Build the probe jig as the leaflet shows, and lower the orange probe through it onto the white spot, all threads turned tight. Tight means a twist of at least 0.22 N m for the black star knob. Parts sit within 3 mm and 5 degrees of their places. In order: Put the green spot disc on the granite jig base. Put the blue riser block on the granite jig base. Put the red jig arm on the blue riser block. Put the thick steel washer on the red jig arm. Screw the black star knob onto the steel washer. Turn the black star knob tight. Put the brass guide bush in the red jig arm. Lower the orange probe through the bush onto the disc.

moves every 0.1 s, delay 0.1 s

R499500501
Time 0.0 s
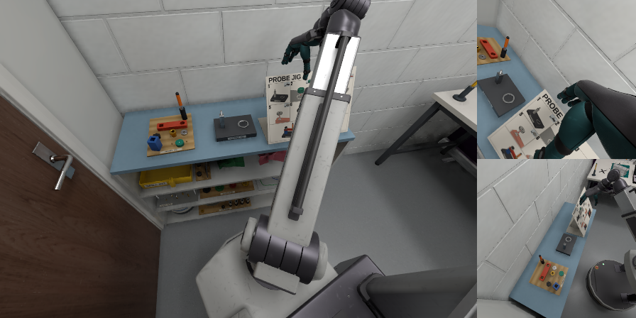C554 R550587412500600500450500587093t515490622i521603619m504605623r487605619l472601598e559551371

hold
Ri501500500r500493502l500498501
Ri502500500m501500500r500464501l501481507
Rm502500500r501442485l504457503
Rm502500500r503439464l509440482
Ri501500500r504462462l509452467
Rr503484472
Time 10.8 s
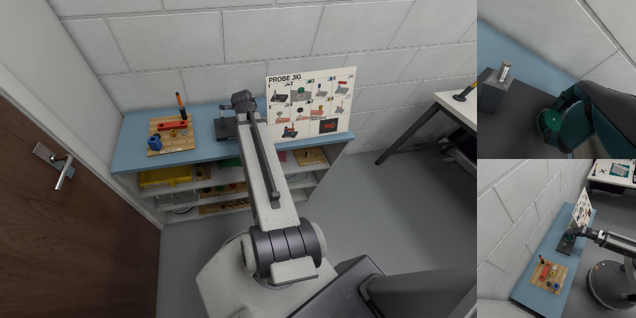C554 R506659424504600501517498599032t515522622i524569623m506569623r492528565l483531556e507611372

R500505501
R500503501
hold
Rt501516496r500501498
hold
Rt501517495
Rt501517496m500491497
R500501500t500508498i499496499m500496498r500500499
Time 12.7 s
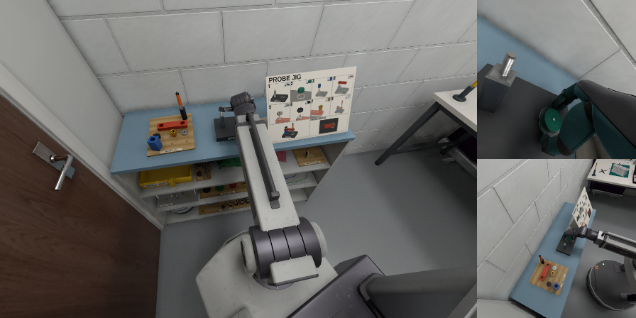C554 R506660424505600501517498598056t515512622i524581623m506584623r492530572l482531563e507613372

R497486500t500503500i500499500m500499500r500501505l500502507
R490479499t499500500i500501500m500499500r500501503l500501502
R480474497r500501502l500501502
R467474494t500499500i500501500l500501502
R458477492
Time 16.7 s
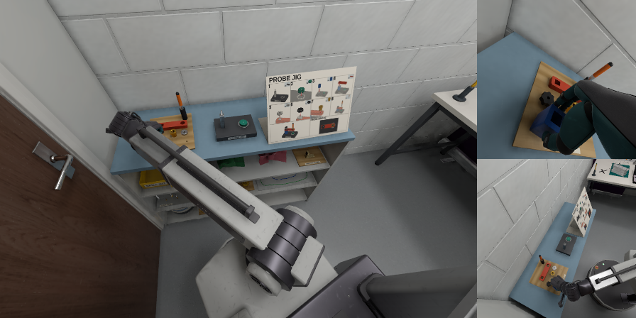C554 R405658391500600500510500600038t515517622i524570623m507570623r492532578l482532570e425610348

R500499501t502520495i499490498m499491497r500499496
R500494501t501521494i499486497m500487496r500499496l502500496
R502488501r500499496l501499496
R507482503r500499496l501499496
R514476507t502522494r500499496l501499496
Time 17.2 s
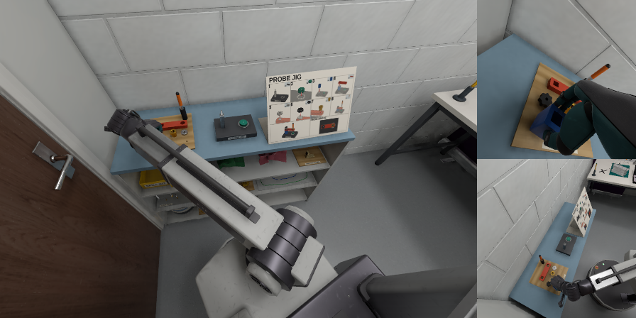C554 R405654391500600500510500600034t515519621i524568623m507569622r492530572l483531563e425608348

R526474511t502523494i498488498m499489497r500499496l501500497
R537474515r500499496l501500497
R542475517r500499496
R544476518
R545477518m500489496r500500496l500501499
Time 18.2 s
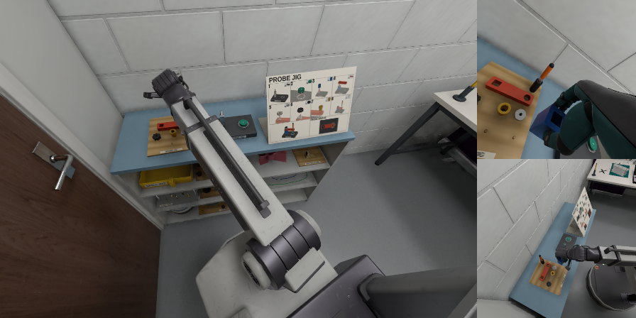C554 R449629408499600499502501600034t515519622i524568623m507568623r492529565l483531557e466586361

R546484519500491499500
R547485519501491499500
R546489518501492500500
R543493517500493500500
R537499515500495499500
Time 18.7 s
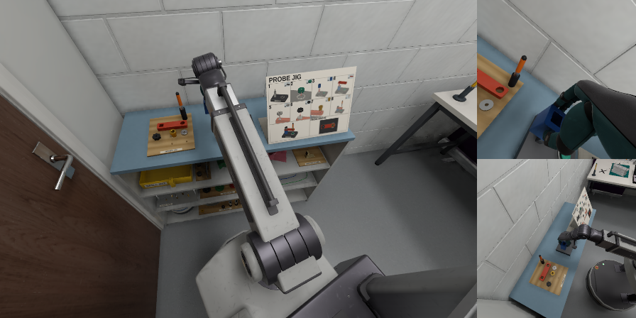C554 R471623416499600500487500599034t515519622i524568623m507568623r492529565l483531557e485582367

R527504511
R515507506500499500500
R506508503
hold
hold
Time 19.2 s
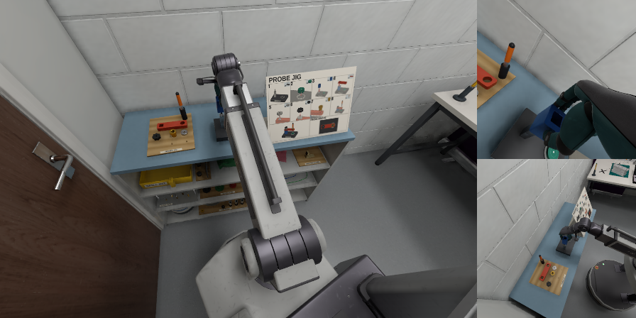C554 R481625420500600500483500598034t515519622i524568623m507568623r492529565l483531557e496584371

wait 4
R499500500
hold
R500500501
hold
R500501501
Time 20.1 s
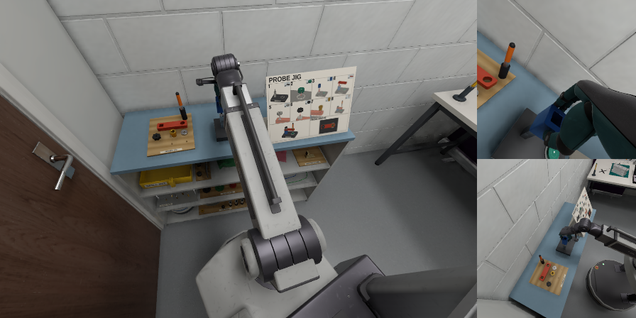C554 R481626420500600500483500599034t515519622i524568623m507568623r492529565l483531557e496584371

R500505501
R499510501501500499500
R499514501
R499515501501500499500
R500513501
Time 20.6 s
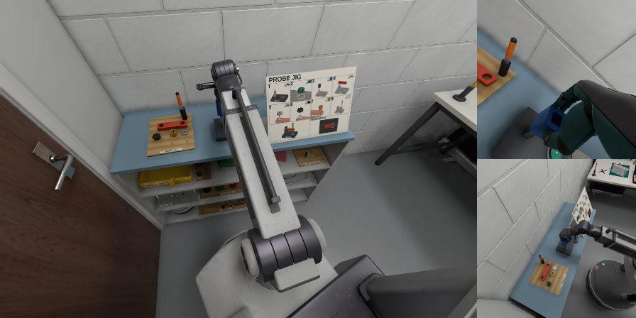C554 R480631420501600501483499599034t515519622i524568623m507568623r492529565l483531557e495589371

R500512500
R500515500
R500521500
R500528501
R500530501
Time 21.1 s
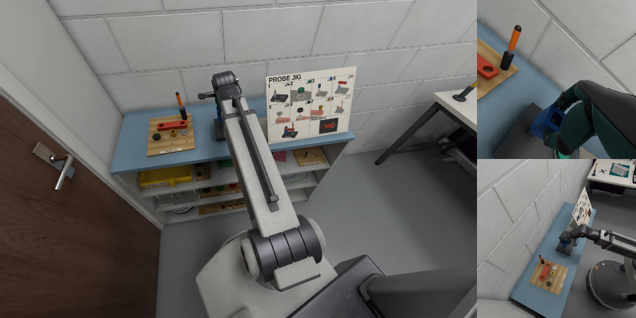C554 R480642420501600501483499599034t515519622i524568623m507568623r492529565l483531557e495598370

R500526501
R500520500
R500513500
R500507500
R500503501
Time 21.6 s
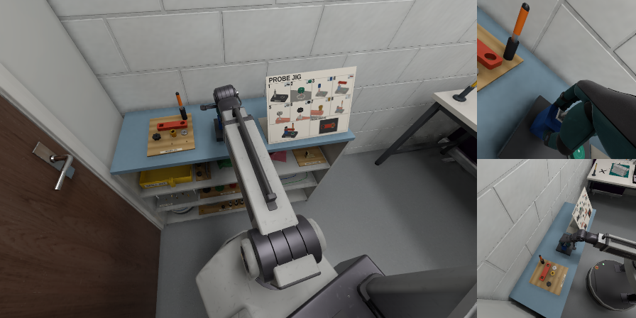C554 R480652420501600501483499599034t515519622i524568623m507568623r492529565l483531557e495606370

hold
hold
hold
R500501500t501512498i499494499m499494498
Rt500501500i500501500m500501500r500500501
Rt500499500r500500499
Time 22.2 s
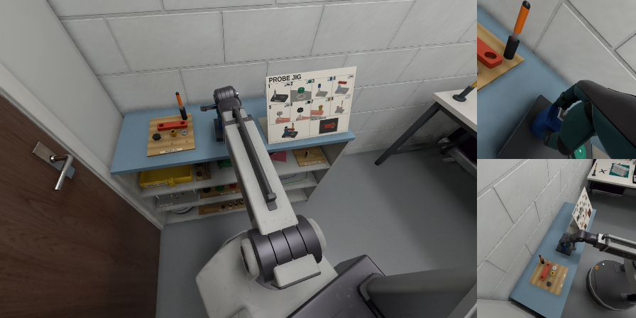C554 R480652420501600501483499599037t515518622i524570623m506570623r492529565l483531557e495606370

Rr500500499
Rt500499500i500501500m500501500r500500499
Rt500499500
Rt500495500i500505500m500505500r500500501l500500501
Rt500493500i500511500m500510500r499500503l500500502
Rm500510500l499500509
Rt500498500r499502508l500500506
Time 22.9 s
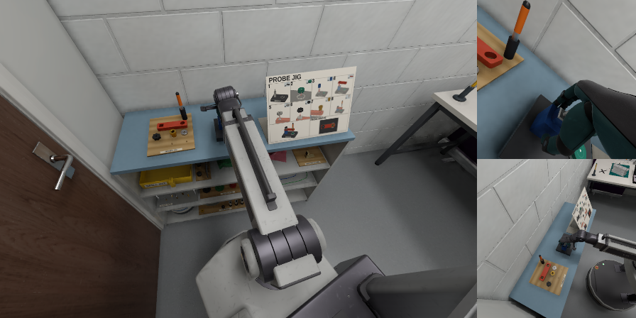C554 R480652420501600501483499599054t515510622i524580623m507580623r492529568l483531560e495606370

Rt500501500l500501509
R500496501t500503500r500502506
R500490501r500501503l500502505
R500485501r500501502l500501502
R500482501r500500501l500501502
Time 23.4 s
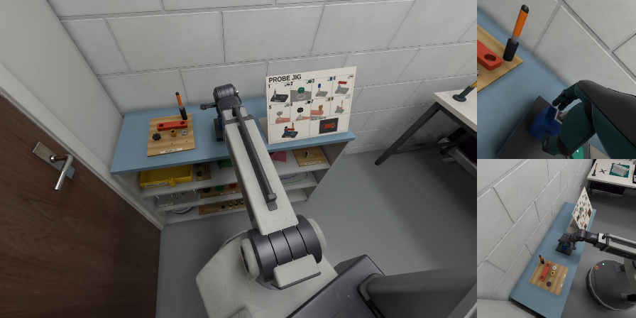C554 R480649420501600501483499599054t515513622i524582623m507582623r492531577l482532569e495603370

R494483500r500500501
R485489498l500500502
R472494497
R460497497
R452501498
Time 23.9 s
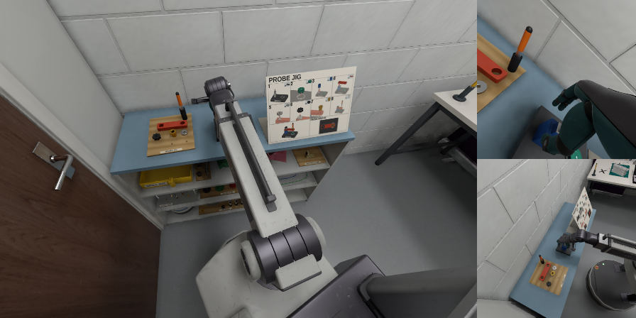C554 R469643419501600501483499599053t515513622i524582623m507582623r492531578l482532571e485598369

R449505501
R447509504499500501500
R447511506
R449512508
R449514509500499501500
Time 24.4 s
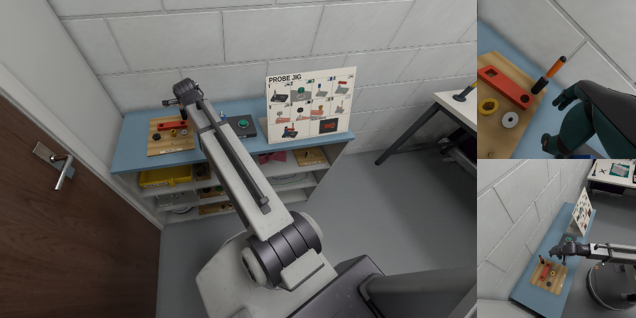C554 R444647420501600500483500599054t515513622i524582623m507582623r492531578l482532571e466600372

R450515510
R452516510499500501500
R460515508
R468515506
R480513504
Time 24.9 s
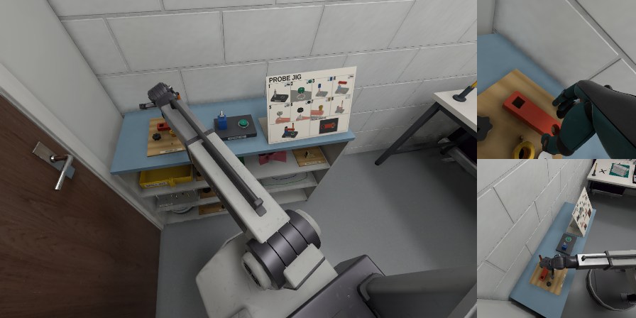C554 R419655425501600499483501599054t515513622i524582623m507582623r492531578l482532571e443606378

R491510503
R498507501
hold
hold
hold
hold
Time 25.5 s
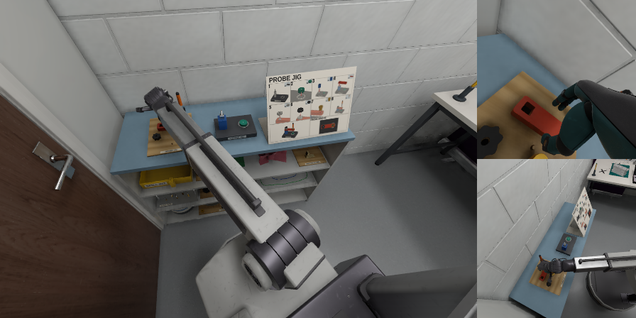C554 R415659425500600499483501599054t515513622i524582623m507582623r492531578l482532571e438611380

hold
R501500501
hold
R501500501
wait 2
R500502501
R500506501500499501500
R500511500
R501514500t500501500i500502500m500498500
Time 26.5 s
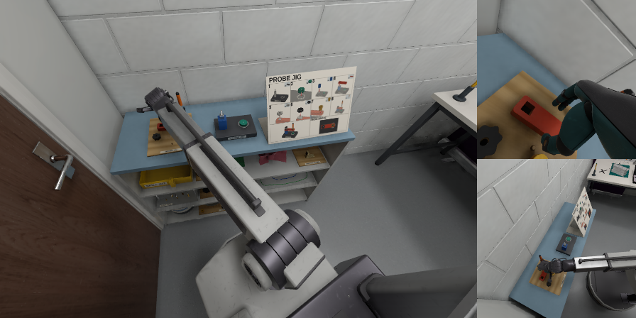C554 R415660426500600500482500598054t515513622i524582623m507582623r492531578l482532571e439612380

R500511500t500505500i500498500m500494500
R500508501t500508500i500494500m500491500
Rt500510500i500491500m500489500
Rt500508500i500492500m500494500
Rt500494500i500493500m500494500
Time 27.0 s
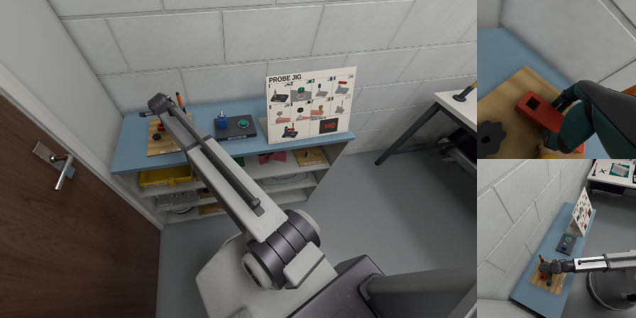C554 R415665425500600500482500598039t515520622i524575623m507572623r492531578l482532571e439616380

Ri500492500m500499500
Rt501503498i500494499m499495498r500500499l501500500
Rt502519496i499490498m499490496r500499496l501500497
R501500500t503531491i498485496m499484494l502499496
Rt503532490i498483495m500484494r500499496
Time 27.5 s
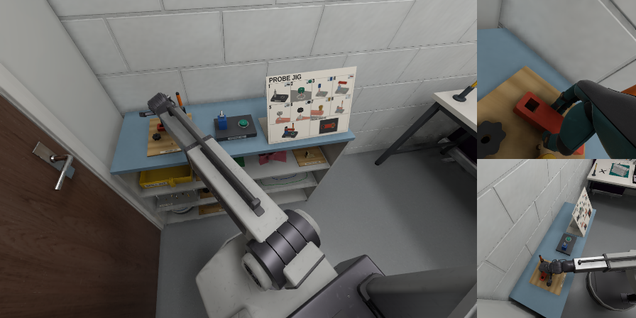C554 R415665425500600500482500598035t515518622i524568623m506568622r492531576l482532569e439616380

R501495501t503533489i498481495m499482493r500499496l502500496
R501489501r500499496l502499496
R508483500r500499496l501499496
R519477500t503534488m500483494r500499496l501499496
R532473501
